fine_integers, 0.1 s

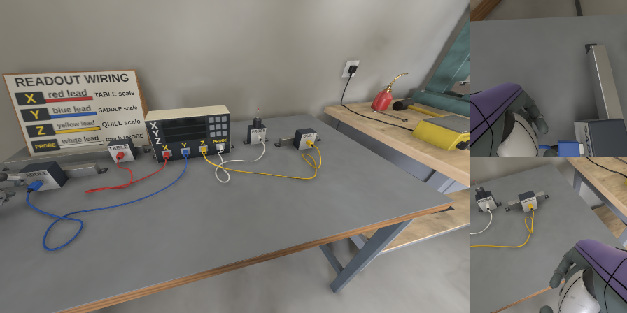R 439 -281 253, -25 56 -79, 88 -21 -43, 15, tips 17 26 107, 17 68 108, 6 44 75, -10 40 66. L 409 639 48, 66 -23 -72, 49 -60 63, 13, tips 17 -26 106, 18 -64 106, 6 -44 74, -10 -40 66. Base. Camera 204 16 383, 80 15 -58, 19 -98 0
43884,-28072,25302,-20391,-14308,-1570,1545,1725,2563,10669,1727,6828,10798,585,4387,7460,-997,4019,6591,40866,63866,4826,23099,10104,7478,1292,1697,-2575,10569,1785,-6377,10635,628,-4358,7386,-1011,-4022,6558,0,0,0

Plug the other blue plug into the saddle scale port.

43884,-28069,25301,-20389,-14304,-1573,1544,1712,2492,10668,1691,6882,10775,580,4408,7492,-997,4019,6601,41392,63037,3460,23985,10057,7486,1196,1797,-2775,10669,1720,-6536,10799,662,-4340,7425,-987,-4024,6688,3,-17,-1
